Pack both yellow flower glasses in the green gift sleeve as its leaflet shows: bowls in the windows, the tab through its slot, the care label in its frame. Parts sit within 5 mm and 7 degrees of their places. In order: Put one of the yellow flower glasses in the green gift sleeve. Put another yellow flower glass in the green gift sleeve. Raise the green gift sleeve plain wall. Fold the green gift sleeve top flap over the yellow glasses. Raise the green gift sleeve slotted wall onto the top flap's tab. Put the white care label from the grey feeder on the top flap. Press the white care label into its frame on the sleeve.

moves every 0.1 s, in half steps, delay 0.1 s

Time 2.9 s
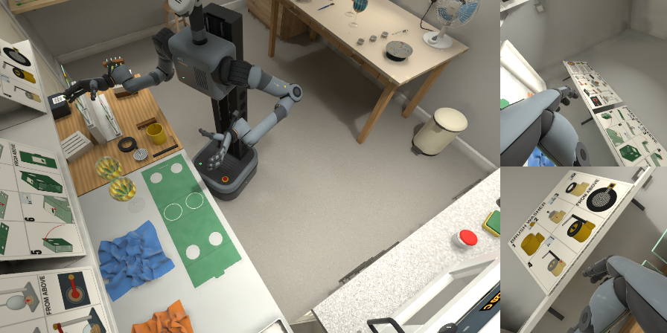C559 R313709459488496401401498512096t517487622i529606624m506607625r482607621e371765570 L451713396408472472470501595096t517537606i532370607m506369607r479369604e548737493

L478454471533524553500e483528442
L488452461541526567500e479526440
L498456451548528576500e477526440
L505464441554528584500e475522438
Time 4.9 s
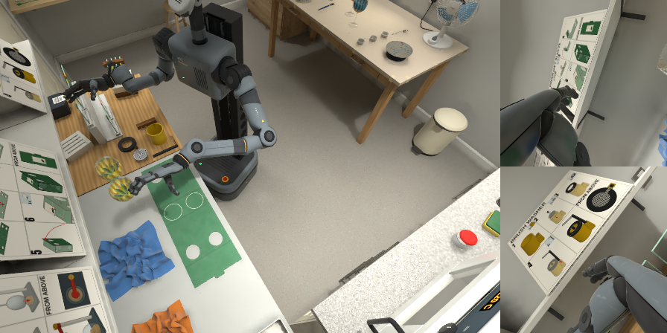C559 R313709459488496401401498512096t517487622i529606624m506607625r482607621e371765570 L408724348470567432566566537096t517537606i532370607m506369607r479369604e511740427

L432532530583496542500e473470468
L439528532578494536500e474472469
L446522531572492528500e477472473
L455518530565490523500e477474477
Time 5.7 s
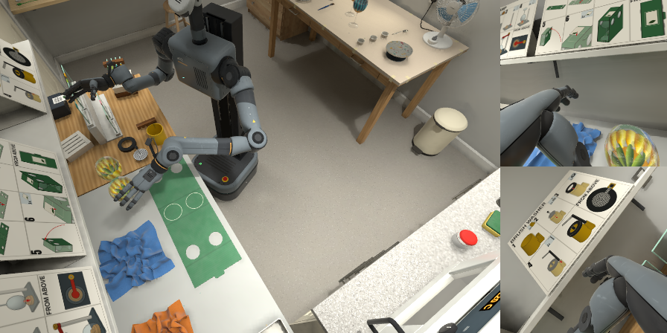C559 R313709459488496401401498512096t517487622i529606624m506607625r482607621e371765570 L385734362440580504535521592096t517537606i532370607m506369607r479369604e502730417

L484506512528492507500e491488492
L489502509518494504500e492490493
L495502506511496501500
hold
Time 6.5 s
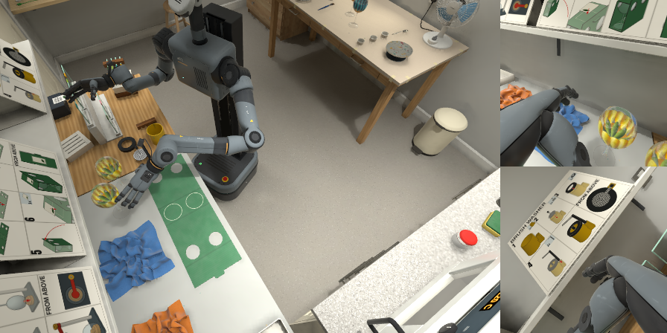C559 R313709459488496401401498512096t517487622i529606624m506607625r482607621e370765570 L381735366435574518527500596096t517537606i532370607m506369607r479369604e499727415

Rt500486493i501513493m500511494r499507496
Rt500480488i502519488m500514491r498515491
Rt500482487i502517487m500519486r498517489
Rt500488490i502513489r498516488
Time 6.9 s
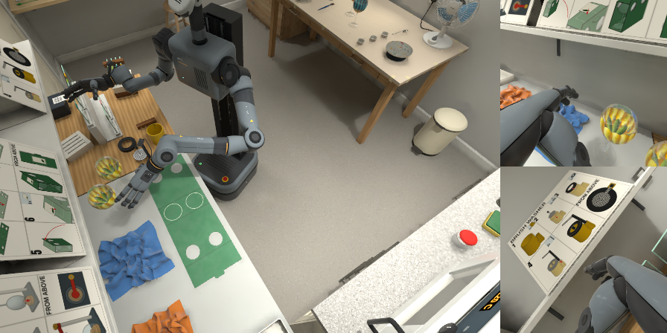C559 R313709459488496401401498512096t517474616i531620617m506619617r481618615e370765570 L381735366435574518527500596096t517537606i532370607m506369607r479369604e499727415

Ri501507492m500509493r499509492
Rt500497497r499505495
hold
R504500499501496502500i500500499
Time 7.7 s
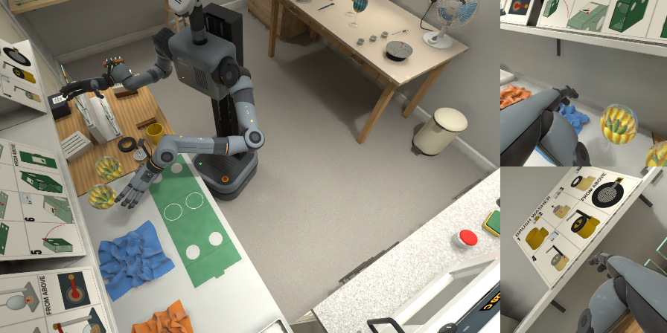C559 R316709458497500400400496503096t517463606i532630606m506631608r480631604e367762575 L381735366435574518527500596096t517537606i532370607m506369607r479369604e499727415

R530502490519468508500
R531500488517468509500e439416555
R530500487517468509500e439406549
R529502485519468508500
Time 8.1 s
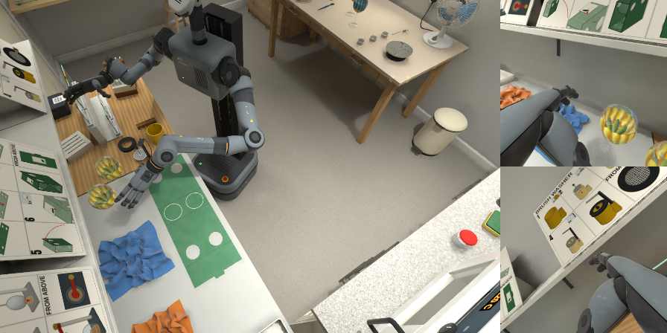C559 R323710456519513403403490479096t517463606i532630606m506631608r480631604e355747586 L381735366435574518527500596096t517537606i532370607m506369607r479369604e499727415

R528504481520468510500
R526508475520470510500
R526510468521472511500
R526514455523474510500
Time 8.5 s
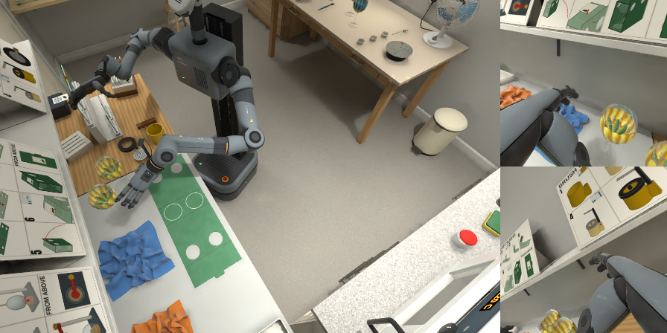C559 R330712452540529413411488455096t517463606i532630606m506631608r480631604e342725592 L381735366435574518527500596096t517537606i532370607m506369607r479369604e499727415

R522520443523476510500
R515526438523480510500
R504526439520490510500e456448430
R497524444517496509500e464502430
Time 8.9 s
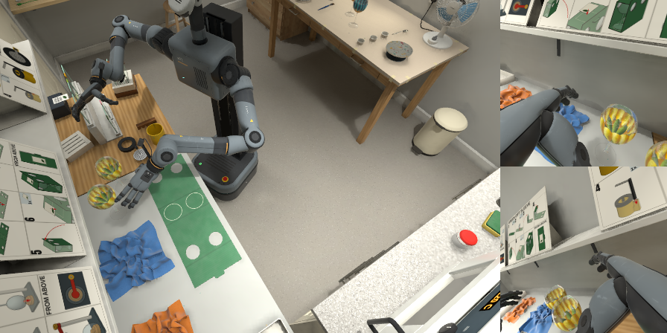C559 R335717441552546428422491438096t517463606i532630606m506631608r480631604e329703581 L381735366435574518527500596096t517537606i532370607m506369607r479369604e499727415

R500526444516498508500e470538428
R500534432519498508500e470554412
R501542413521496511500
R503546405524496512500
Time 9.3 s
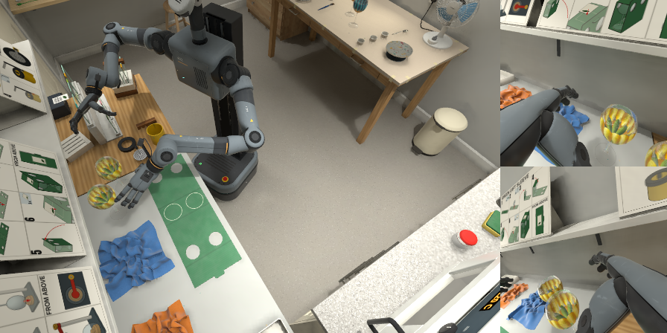C559 R334724429550558436424495436096t517463606i532630606m506631608r480631604e322707566 L381735366435574518527500596096t517537606i532370607m506369607r479369604e499727415

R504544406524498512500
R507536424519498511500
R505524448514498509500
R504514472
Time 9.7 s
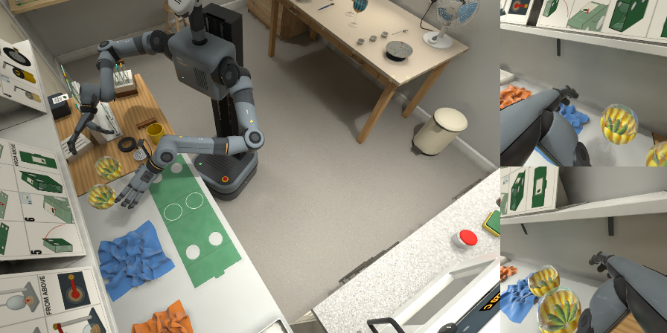C559 R333733411546571448426499433096t517463606i532630606m506631608r480631604e319715542 L381735366435574518527500596096t517537606i532370607m506369607r479369604e499727415

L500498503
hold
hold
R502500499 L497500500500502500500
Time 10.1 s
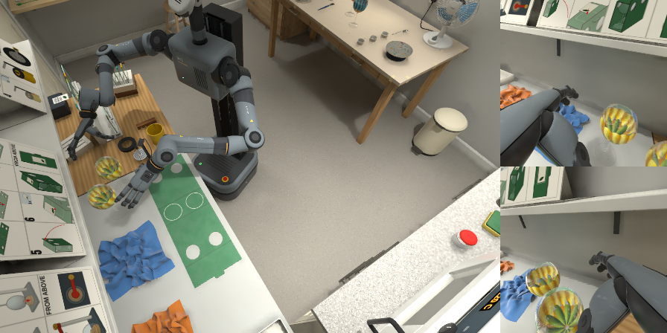C559 R334735407545574450426500433096t517463606i532630606m506631608r480631604e320716537 L381735366435574518527500596096t517537606i532370607m506369607r479369604e499727415

R505506494 L483500491500508500500
R511516489 L466502478500516500500
R517526482 L443506465500526500500
R520534477 L427508458499534498500
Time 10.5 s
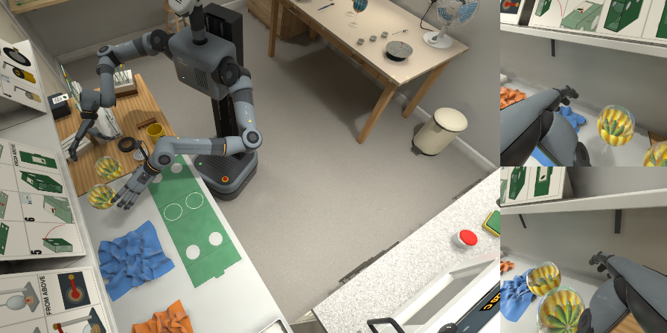C559 R335737406545574450426500433096t517463606i532630606m506631608r480631604e321718535 L376735363437574524535500593096t517537606i532370607m506369607r479369604e492725413

R522534476 L419508454499536498500
R520532480 L417512460500534500500
R517528482 L429528486498524501500
R516524485 L446544511498510501500
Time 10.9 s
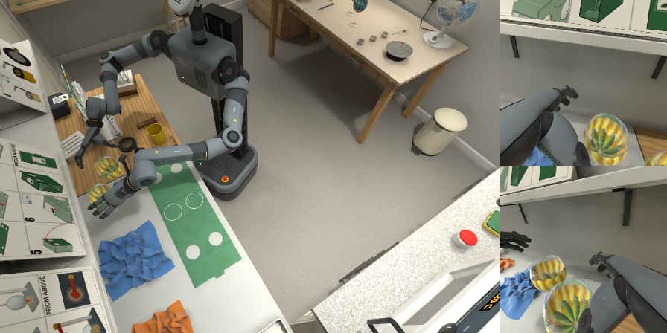C559 R339743401545574450426500433096t517463606i532630606m506631608r480631604e322722531 L361737355445574538556499583096t517537606i532370607m506369607r479369604e474719410

R516520485 L461546522
R516520485 L472538519
R515522486 L476536518500500500500
R515524486e506508485 L476534518
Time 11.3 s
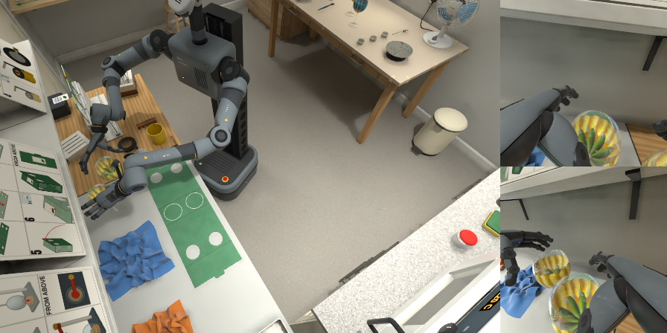C559 R343749397545574450426500433096t517463606i532630606m506631608r480631604e325727527 L351747359447574540560500580096t517537606i532370607m506369607r479369604e464722413

R510520487e505504486 L478530517
R508512491e506506488 L483524513
R506506495 L489514509
hold
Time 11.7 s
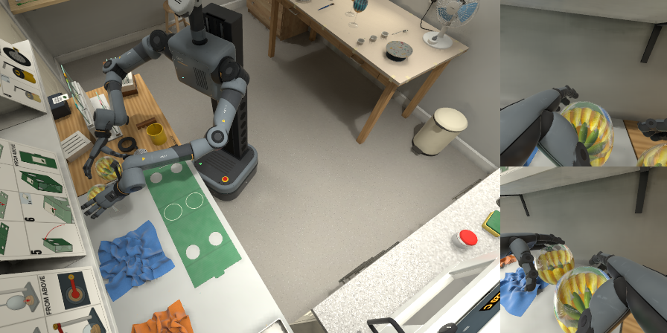C559 R345752395545574450426500433096t517463606i532630606m506631608r480631604e326727525 L347753362447574540561500580096t517537606i532370607m506369607r479369604e462724414

hold
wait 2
Rt500502502i500497503m500497503r500497503 Lt500497502i499505504m500503503r500503503
Rt500505503i499495504m500494504r501495504 Lt500495503i499507505m500505504r501505505
Ri499495505m500494505r501495504 Lt500495503i499506505m500505504r501506505
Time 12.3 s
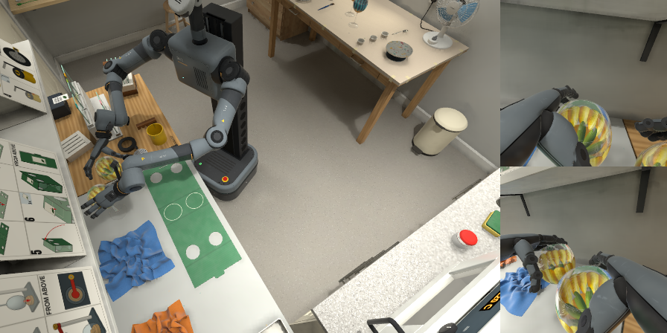C559 R345753395545574450426500433096t517464607i532628608m506629609r480629606e326728525 L346753363447574540560500580096t517536607i532373609m506370609r480371606e461724415

Rt500504503i499495504m500495504r501495504 Lt500496505i499505504m500505504r501506505
Rt500504505i499495504m500495504r500496504 Lt500496505i499505504m500505504r501506504
Rt500504505i499494504m500495504r500496504 Lt500495505i499505504m500505504r501506504
Rt500505504i499495504m500495504r501495504 Lt500495503i499505504m500505504r501505504
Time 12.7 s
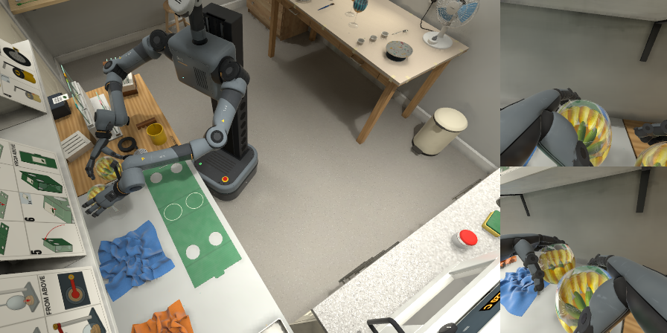C559 R345753395545574450426500433096t517469611i531622613m506623614r480623610e326728525 L346753363447574540560500580096t517530613i531379614m506376613r480378611e461724415

Ri500496503m500495503r501494504 Li499505504m500505504r500504503
Ri500496503m500494503r501494504 Lt500498501i499506504m500505504r501505503
Rt500502501i499495503m500495503r501495503 Li500503502m500505504r501506503
Rt500502501i500499500m500496503r501495503 Lt500499500i500501500m500505503r501505503
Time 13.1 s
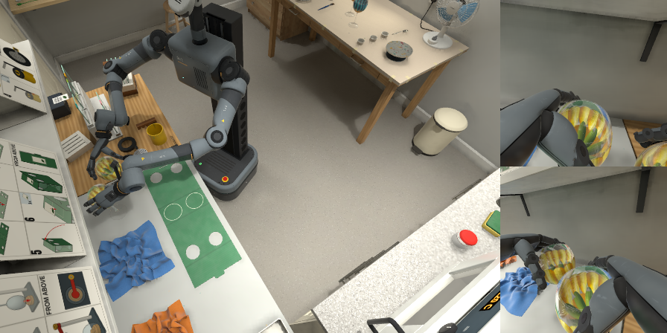C559 R345753395545574450426500433096t517474616i530617617m506617619r481617615e326728525 L346753363447574540560500580096t517525616i530385619m506382619r481384615e461724415

Rt500503501i500501499m500496503r501495503 Lt500497500m500506503r500504503
Rt500504502m500495503r500495503 Lt500496502m500506503r500504502
Ri500502499m500495503r500495503 Lt500495503m500505503r500505503
Rt500502501m500495502r500495502 Lt500496502m500505502r500505502
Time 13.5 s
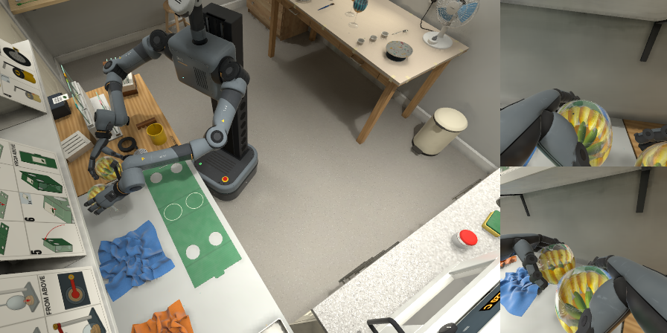C559 R345753395545574450426500433096t517478618i530616617m506611623r482610619e326728525 L346753363447574540560500580096t517522617i530386619m506389623r482390619e461724415

Rt500501500m500495501r501495501 Lt500499500m500500499r500504501
Rt500503501m500499500r500495500 Lt500497501m500499499r500505500
Rt499506503r500495500 Lt500495503r500505500
Rr500495500 Lr500505500
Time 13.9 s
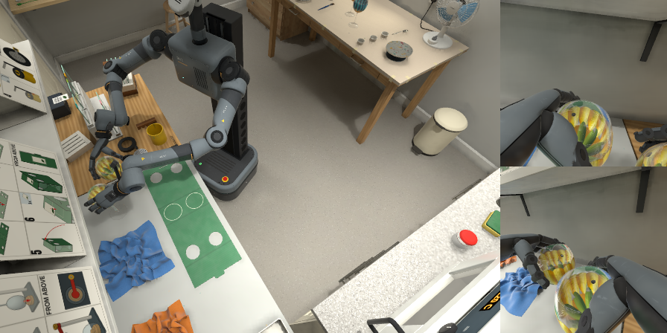C559 R345753395545574450426500433096t517482619i530617617m506607624r482603621e326728525 L346753363447574540560500580096t517518619i530386619m506391623r482397621e461724415

Rt500505502r500495500 Lt500495502r500505500
Rt500506502r500495500 Lt499494502r500500501
Rt500506502i500498501m500498500r499507500 Lr500499500
Rt500512503i500494503m500496501 Li500502501m500501500r499494500
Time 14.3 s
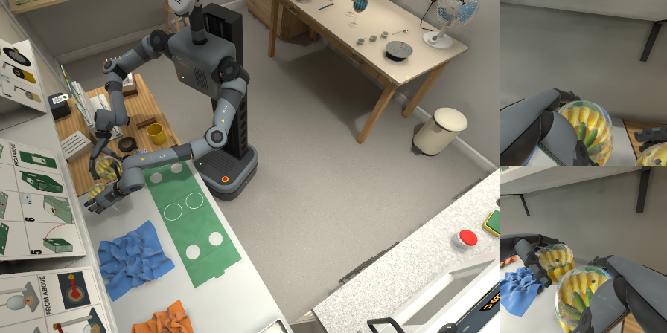C559 R345753395545574450426500433096t517488622i530617617m506607624r483599621e326728525 L346753363447574540560500580096t517511622i530386619m506391623r483399621e461724415

Rt500517504i500491504m500494501 Lt500492502i500506503m500503501
Rt500515503m500493501 Lt500485503i499509503m500506501
Rt500517503i500490504m500487501r500497501 Lt500485503i500508503m500506501r500500501
Ri500492504 Lt500484503i499511504m500511502r500503501
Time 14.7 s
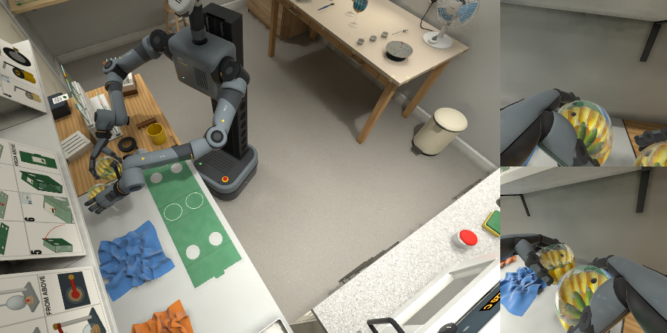C559 R345753395545574450426500433096t517493624i530612619m506607624r482607621e326728525 L346753363447574540560500580096t517506624i530389620m506392624r482394621e461724415

Lr500502501
Ri500493503
Lt501484503
hold
R500498500 L500500500
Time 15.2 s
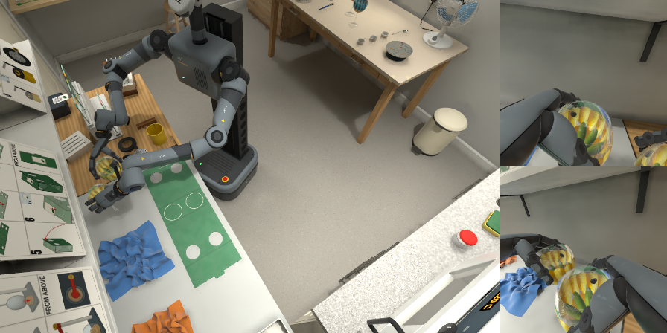C559 R345753395545574450426500433096t516492623i530611620m506606624r482604622e326728525 L346753363447574540560500580096t517507624i529391621m506392624r482396622e461724415

R500484500 L500486500
R500464500 L501468502
R499442506500502500500t502518504i500494503 L501446504
R497430515501504502500 L505434514498496501500t501482503i500509503
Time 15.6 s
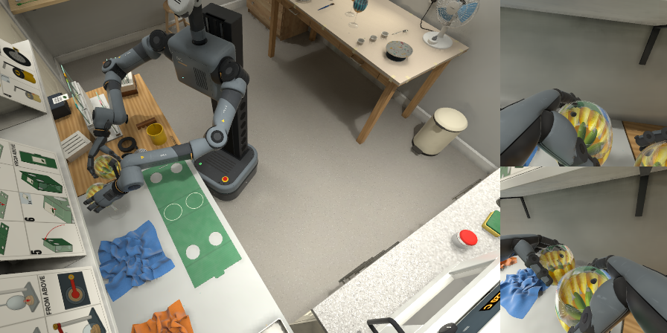C559 R345748395545574450426500433096t516492623i530611620m506606624r482604622e325727524 L346749363447574541560500580096t516507624i529390621m506392624r482396622e462723414

R485438539501514502500 L512438536497490500500e539494488
R475452562500526500500 L519450558500484500500e558508491
R468466580500534500500 L525462582500478500500
R464472585500536500500e488486567 L528468592500474500500
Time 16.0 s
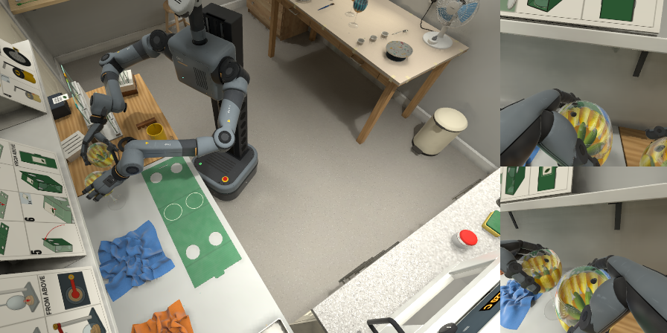C559 R341737404537574444417500444096t516490623i530613619m506606624r482604622e322722530 L349737371443575535553500585096t516505624i529391621m506392624r482396622e469722412

R464476585500536500500e490480566 L527474591500474500500
R465480580501532502500 L525476582501478502500
R473486561501524502500t502521504i500492503m499489501 L519482561501484502500
R482490539500516500500 L512488539502490499500
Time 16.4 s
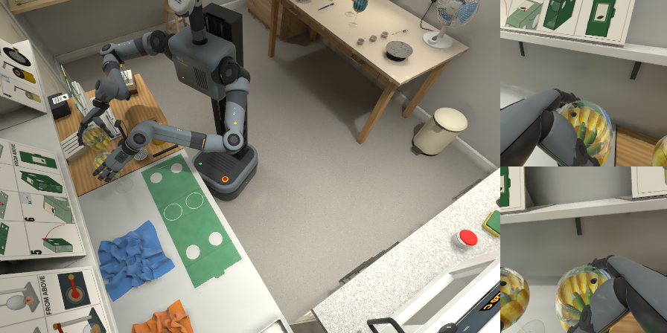C559 R332732423521574436405500468096t516491623i530613619m506606624r482604622e320718546 L355731390437574523535501594096t516505624i529391621m506392624r482396622e479729414

R493494518500508500500 L506496518502496499500
Ri500494502m499488501
R501500502 L500500500500500500500
Li500508503m499511501
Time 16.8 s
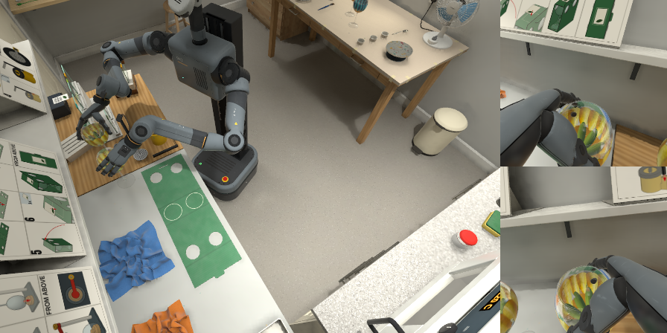C559 R331731425519574435404500472096t517493623i530612619m506607624r482604622e320718548 L355731392437574522533500594096t516505624i529391621m506392624r482396622e479729414

hold
Rt501517503i500495502m499486501
R500498500
B500500501
B499500506
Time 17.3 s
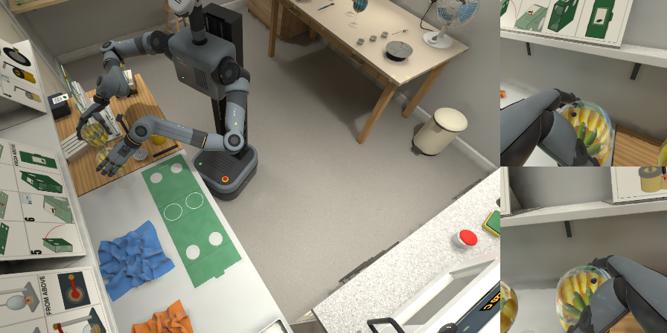C559 R331731425519574436404500472096t517493624i530611619m506607624r482604622e320718548 L355731392437574522533500594096t516505624i529390621m506392624r482396622e479729414

B498500513
B497500521
R504498499 L504496499i500508503m499511502 B496500527
R504498499i501496502m499486501 L504498499 B495500534
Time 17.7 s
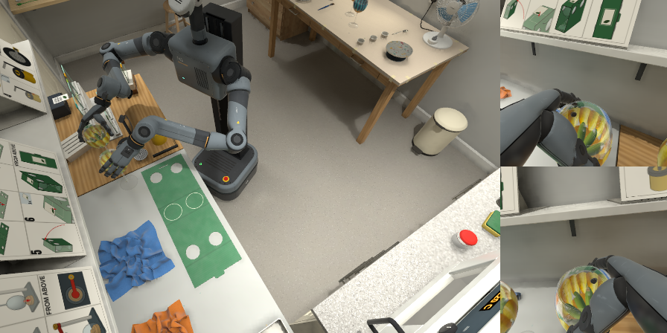C559 R334731422521574436405500469096t517493624i530611619m506607624r482604622e320718544 L360731390436575520530500595096t516505624i529390621m506392624r482396622e483729416

L504498499 B494500540
B492500545
Li500508503m499511501 B491500550
B491500556
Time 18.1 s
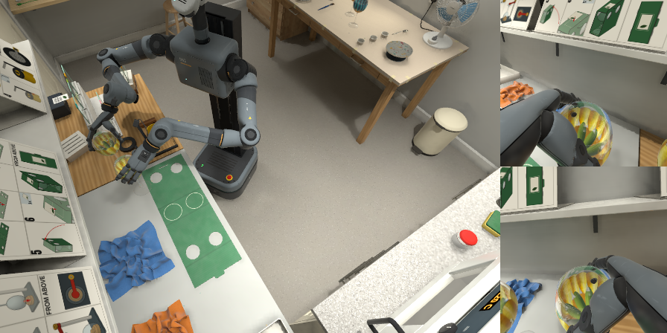C559 R349731411528574439409500458096t517493624i530612619m506607624r482604622e321718532 L378731383434574512519500598096t516505624i530390621m506392625r482396622e497729423

R503498500 Lt502484503i500508503m499511501 B491499561
Ri501495502m499486501 L503498500i500508503m499511501 B490499566
R503498500i501495502m499486501 Li501508503m499511501 B489499570
Ri501495502m499486501 Li501508503m499511501 B488499573
